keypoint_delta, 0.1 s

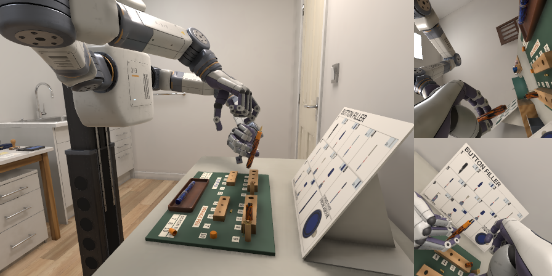R 70 82 592, 0 100 -10, 98 -2 -21, 38, tips 16 5 123, 17 74 108, 6 43 75, -10 40 66, -22 39 60. L 117 163 637, 30 17 -94, 88 33 35, 10, tips 15 -33 124, 24 -57 125, 7 -59 125, -10 -43 55, -22 -42 51. Base. Camera 1121, -1 18 98, 100 3 0

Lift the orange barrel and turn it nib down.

R501542501499497505461498476t500511483i500495500m500500500r500500500l500500500 L518481518463540500488535506t503490498i498506498m499503498r500501500l500500500 B500500500
